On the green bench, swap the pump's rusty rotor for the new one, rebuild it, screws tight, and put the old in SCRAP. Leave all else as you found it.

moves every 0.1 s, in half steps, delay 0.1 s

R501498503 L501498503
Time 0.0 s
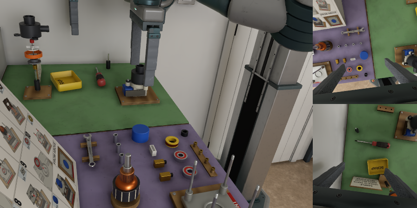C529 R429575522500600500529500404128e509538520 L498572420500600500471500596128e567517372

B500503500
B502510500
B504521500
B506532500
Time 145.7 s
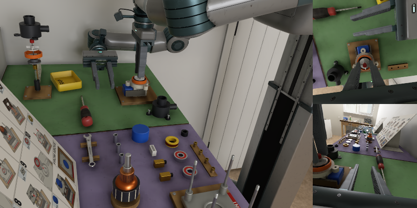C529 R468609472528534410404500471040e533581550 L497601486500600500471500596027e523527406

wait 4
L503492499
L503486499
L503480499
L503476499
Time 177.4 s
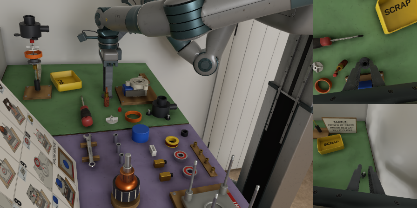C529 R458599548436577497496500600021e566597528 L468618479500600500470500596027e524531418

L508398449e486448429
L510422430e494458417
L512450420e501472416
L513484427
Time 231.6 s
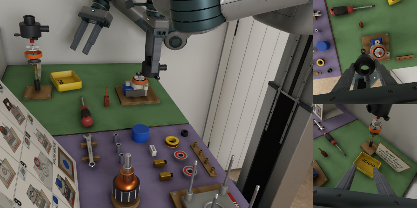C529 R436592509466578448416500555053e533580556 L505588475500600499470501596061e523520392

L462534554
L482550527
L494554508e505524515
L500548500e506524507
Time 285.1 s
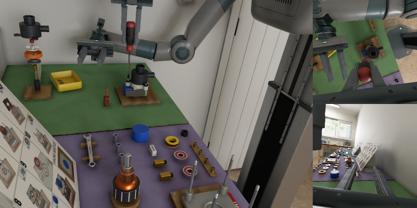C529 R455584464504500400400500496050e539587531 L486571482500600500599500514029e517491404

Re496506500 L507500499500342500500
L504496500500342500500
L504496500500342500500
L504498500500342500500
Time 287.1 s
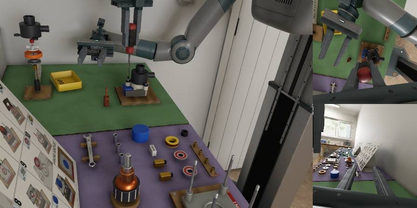C529 R456584464504500400400500496050e539587531 L487573483500600500586500551029e517490405

L502510501500662500500e498512504
L502510501500660500500e498512504
L504510500501660498500e499514502
L504510500501660498500e500514500
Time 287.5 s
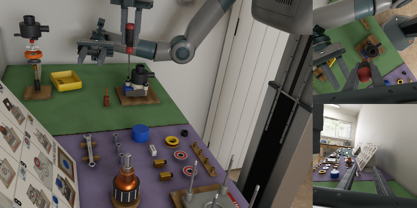C529 R456584464504500400400500496050e539587531 L486573483500600500595500469029e517491405

L504510500501660498500e500514500
L504510500501662498500e500512500
L506510500501662498500
L507510499500662500500
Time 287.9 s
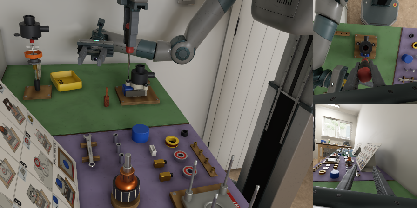C529 R456584464504500400400500496050e539587531 L486573483500600500539500408029e517491405

L507510499500660500500
L504510500501660498500e501514498
L503510499501660498500e500508500
L504510500499658497500
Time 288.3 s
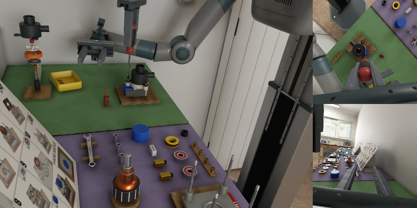C529 R456584464504500400400500496050e539587531 L486573483500600500457500410029e517492405

L504510500500624500500
L505510498500576500500
hold
hold
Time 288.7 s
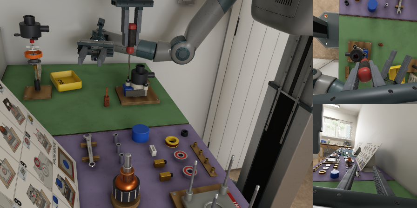C529 R456584464504500400400500496050e539588531 L487573484500600500412500452029e517492406

hold
hold
L503498499500502500500
L503488499500494500500
L503486499500454500500
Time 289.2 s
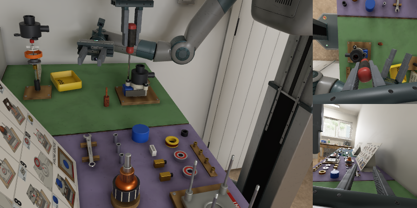C529 R456584464504500400400500496050e539588531 L487573483500600500411500454029e517493405

L501486498500408500500
L503490497500370500500e500496500
L502494496500352500500e500496500
L502498496500344500500
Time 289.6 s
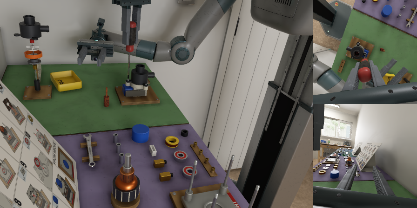C529 R455584464504500400400500496050e539588531 L486572483500600500441500419029e517492405

Re494494500 L502498496500342500500e499494502
L502500496500342500500
L502498496499342502500
L504498495500342500500e500496500
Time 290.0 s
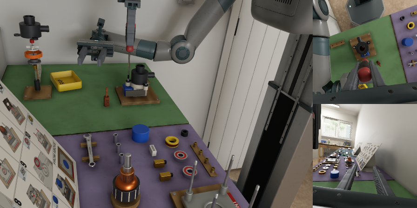C529 R455584464504500400400500496050e539587531 L486572483500600500522500402029e517491405

L504498495500342500500
L504496495500342500500e500494500
L506498496500342500500e501492503
Re496500498 L505498498498342499500
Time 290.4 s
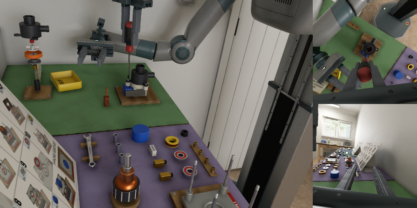C529 R455584464504500400400500496050e539587532 L486572483500600500588500452029e517490404

L507498499500342500500
L504496500500342500500
L505498498500342500500
L505498498500342500500e500500500
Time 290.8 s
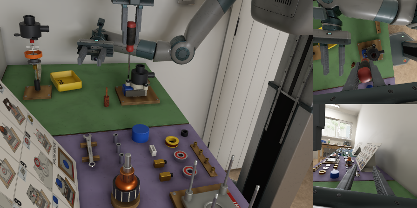C529 R455584464504500400400500496050e539587531 L487572483500600500594500534029e517488405

L505498498500342500500
L506496500500342500500e500488504
L506498500500342500500
L506496502500342500500
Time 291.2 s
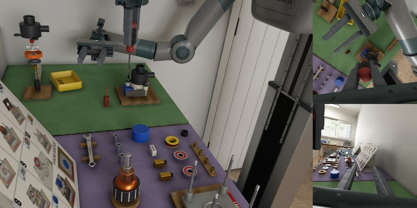C529 R455584464504500400400500496050e539586531 L487572483500600500536500593029e517487405

L504496502500342500500e500492504
L504500502500346500500
L503508499500384500500
L503518499502436501500
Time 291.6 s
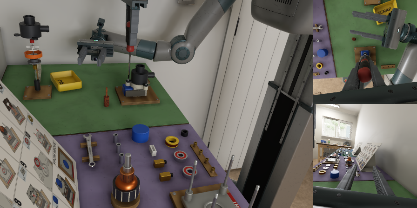C529 R455584464504500400400500496050e539587531 L487572483501600500455500589029e517485406

L503518499502512501500e499510502
L503512497500578500500
L503512497500626500500
L503510497500650500500
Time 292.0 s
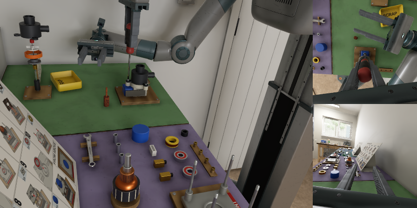C529 R456584463504500400400500496050e539587531 L487573483500600500458500591029e517486406

L502510496500658500500e500518496
L502510496500660500500
L502510496500660500500
L502510496500660500500
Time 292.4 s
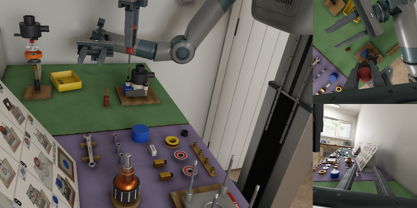C529 R456584464504500400400500496050e539587531 L487573483500600500539500592029e517487406

L501510498500660500500e499516502
Re498500499 L501510498501660498500e500516500
L501510498500662500500e498514504
L502510501500662500500e499516502
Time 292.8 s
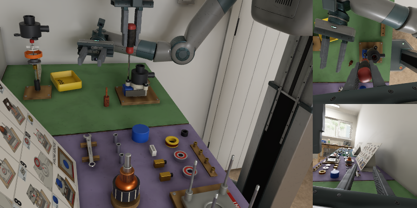C529 R456584464504500400400500496050e539588531 L486573483500600500595500532029e517489405

L502510501500662500500e499518502
L504510502500660500500e499518502
L504510500501660498500e499518502
L504510500501660498500e499516502
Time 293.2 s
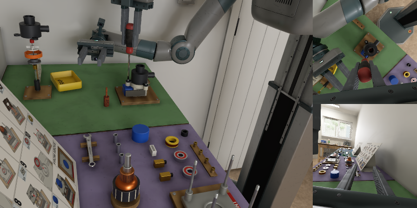C529 R456584464504500400400500496050e539587531 L486573483500600500586500449029e517490406

L504510500501662498500e499516502
L504510500501662498500e500516500
L505510498501662498500e498518499
L504510500501660498500e500516500
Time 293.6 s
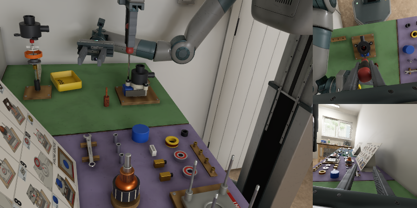C529 R456584464504500400400500496050e539587531 L486573483500600500518500402029e517490406

L504510500501660498500e500516500
L504510500500660500500e499512502
L504510500500658500500
L505510498500622500500
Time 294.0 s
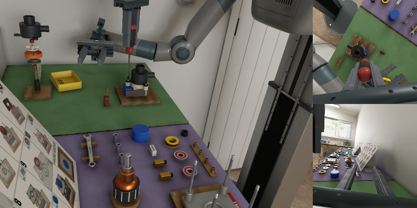C529 R456584464504500400400500496050e539587531 L486573484500600500438500421029e517491406

L505510498500576500500
hold
hold
hold
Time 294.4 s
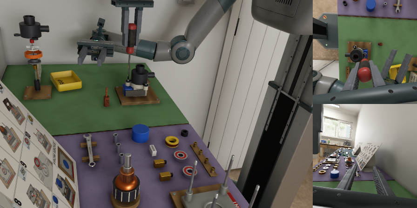C529 R456584464504500400400500496050e539587531 L487573484500600500412500453029e517492406

hold
L503498499
L503488499500494500500
L501486498500454500500
L501486498500408500500e500494500
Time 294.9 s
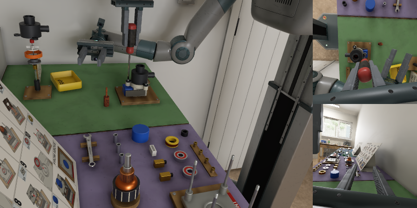C529 R455584464504500400400500496050e539587531 L487573484500600500412500453029e517492405

Re496492498 L502490496500370500500e499492502
L502494496500352500500e500494500
Re496502500 L502498496500344500500
L502498496500342500500e500496500
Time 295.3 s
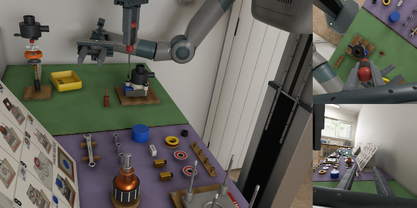C529 R456584464504500400400500496050e539586531 L486572483500600500459500409029e517490405

Re496506500 L502500494500342500500
L502496494499342502500e501492498
L504498495499342502500e500494500
Re496500498 L504496495500342500500e501490503
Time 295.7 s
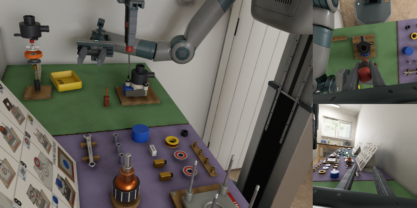C529 R455584464504500400400500496050e539587532 L486572483500600500542500409029e517490405

L505498498500342500500
L505500498500342500500
L505498498500342500500e500490504
L505496498500342500500
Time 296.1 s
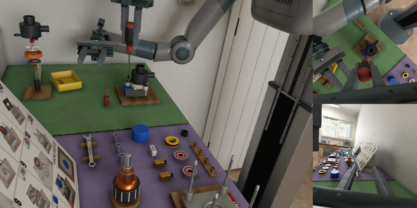C529 R456584464504500400400500496050e539587531 L486572483500600500596500471029e517488405

L507496499500342500500
L507496499500342500500e500494500
Re496492498 L507498499500342500500e500490504
L505498498500342500500
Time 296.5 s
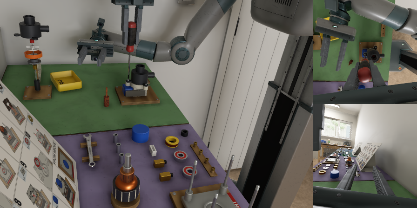C529 R455584464504500400400500496050e539588531 L487572482500600500585500553029e517487405

L506500500500342500500
L504498502500342500500e501486507
L504496502500342500500
L504496502500340500500
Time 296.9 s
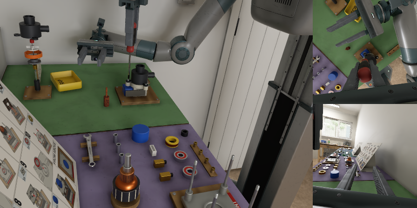C529 R455584464504500400400500496050e539587531 L487572483500600500516500599029e518485406

L504498502500346500500
L502508501500384500500
L503518499500436500500
L503518499502514501500e497536497
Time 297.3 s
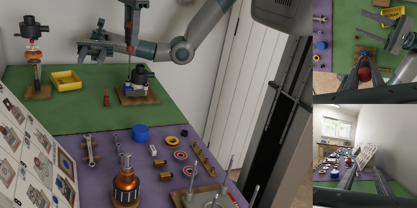C529 R456584464504500400400500496050e539588531 L487572483501600500444501583029e518483407

Re497492501 L503512497502580501500e498542490
L504512495500626500500e498544488
L504510495500648500500e499532493
L502510494500656500500e499522497
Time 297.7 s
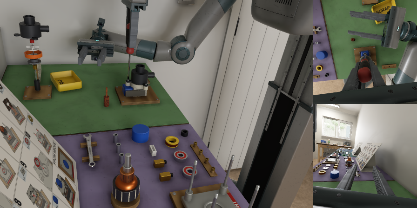C529 R456584464504500400400500496050e539587532 L487573483500600500477500597029e517486406

L502510496500660500500e500520494
L502510496501660498500e500522496
Re496494498 L502510496500660500500e499520497
L501510498500660500500e499516502
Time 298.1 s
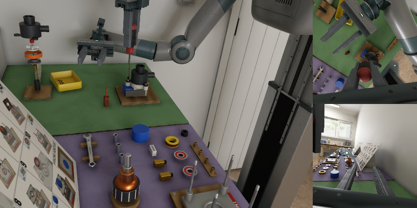C529 R456584464504500400400500496050e539587532 L487573483500600500557500582029e517488405

Re498504499 L501510498500662500500e500516500
L501510498500662500500e498516504
L502510501501662498500e500516500
L502510501501660498500e500518500
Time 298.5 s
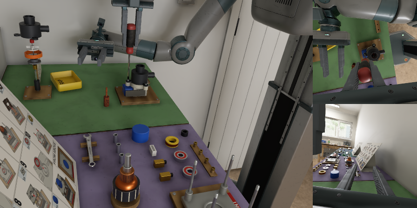C529 R456584464504500400400500496050e539587532 L486573483500600500599500511029e517490405

L504510502500660500500e499518502
L504510500500660500500e500516500
L504510500501660498500e500516500
L504510500501660498500e500516500
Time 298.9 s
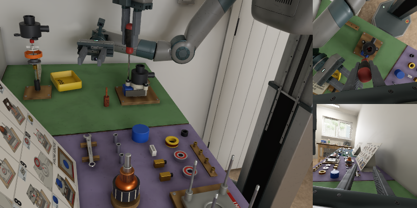C529 R456584464504500400400500496050e539587532 L486573483499600499574500432029e517490406

L504510500501662498500e500516500
L507510499501662498500e500514500
L504510500501662498500e500512500
L504510500501660498500
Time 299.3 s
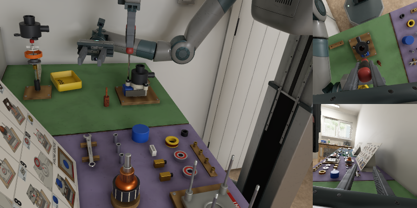C529 R456584464504500400400500496050e539587532 L486573483499600500497500400029e517491405

L504510500500660500500
L504510500500658500500
L504510500500624500500
L505510498500578500500
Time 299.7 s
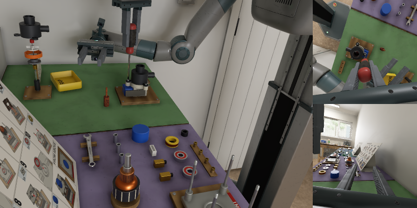C529 R456584464504500400400500496050e539587532 L486573484500600500424500435029e517492405

hold
L503510497500516500500
hold
hold
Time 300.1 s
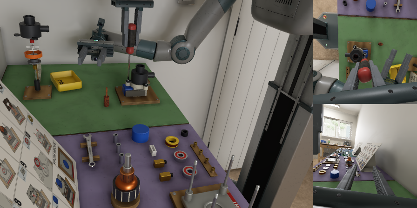C529 R456584464504500400400500496050e539587532 L487573484500600500412500453029e517493405

L503498499e498494504
L503488499500496500500
L503486499500458500500
L503486499500410500500
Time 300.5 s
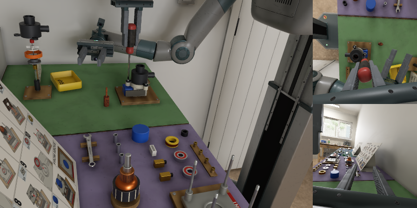C529 R455584464504500400400500496050e539587532 L486573484500600500412500452029e517492405

L503490497500370500500e500496500
L502494496500352500500e500496500
L500496496500344500500
Re494494500 L500498496500342500500e499494502
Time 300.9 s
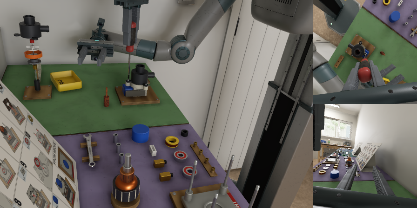C529 R456584464504500400400500496050e539587532 L486572483500600500459500409029e517491405

L502500494500342500500
L502498494499342502500
L504498495500342500500e500494500
L504496495500342500500
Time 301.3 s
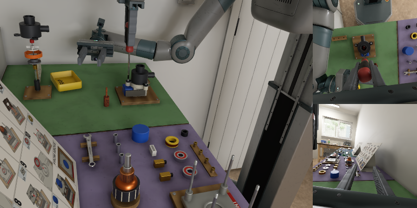C529 R455584464504500400400500496050e539586532 L486572483500600500542500409029e517490405

L506498496500342500500e501490503
Re496506498 L506498496500342500500
L505498498498342499500
L505496498500342500500
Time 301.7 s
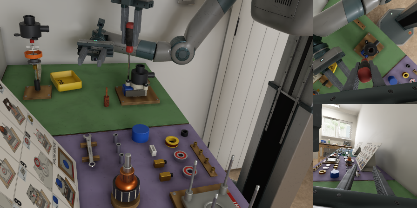C529 R456584464504500400400500496050e539588532 L486572482500600500596500471029e517489405

L507498499500342500500
L507498499500342500500e501498498
L507498499500342500500
L504496500500340500500e501488503
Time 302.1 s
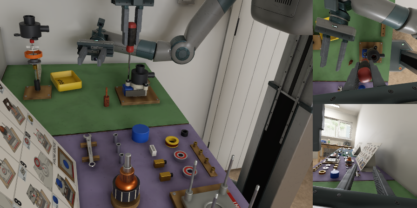C529 R456584464504500400400500496050e539587532 L487572482500600500585500553029e517487405

L506498500500340500500
L506498502500342500500e501484507
L506498502500342500500
L504496502500342500500
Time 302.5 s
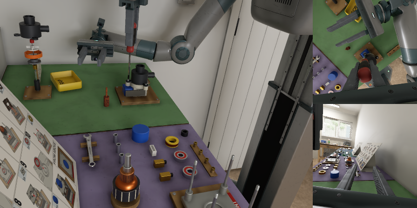C529 R456584464504500400400500496050e539587532 L487572483500600500516500599029e517485406

L502496501500346500500
L502508501502384501500
L503518499502434501500e498506506
L503518497502496501500
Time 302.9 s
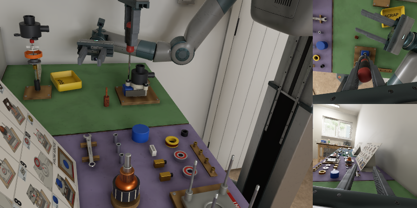C529 R456584464504500400400500496050e539588532 L487573483500600500443500582029e518484407

L505512498500546500500
L505510498500576500500
L503510497500592500500
L503510497500598500500
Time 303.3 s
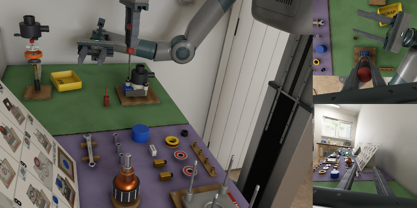C529 R456584464504500400400500496050e539587532 L487573483500600500460500591029e517484406

L502510496500602500500e500518496
L504510495500602500500e500516496
L503510497500600500500e499510502
L503510497500578500500e499510502
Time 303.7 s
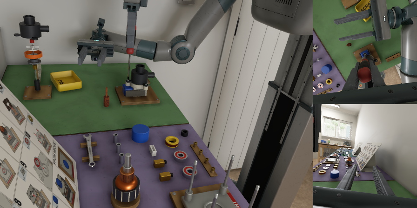C529 R456584464504500400400500496050e539587532 L487573483500600500509500600029e517486406

Le498510504
hold
hold
hold
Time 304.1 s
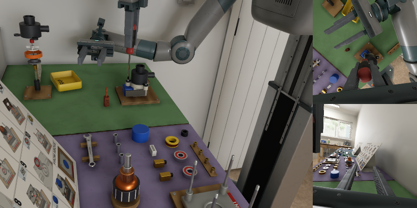C529 R456584464504500400400500496050e538587532 L487573483500600500532500595029e517486406

hold
L503498497
L503488497500506500500
L503478499500488500500
L501470503500468500500
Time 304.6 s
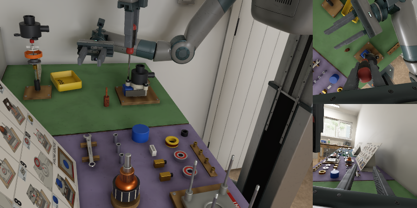C529 R455584464504500400400500496050e539587532 L487573483500600500533500595029e517486405

L499468508500450500500
L499480513500438500500
L496490520500434500500
L496494524500434500500e498496532
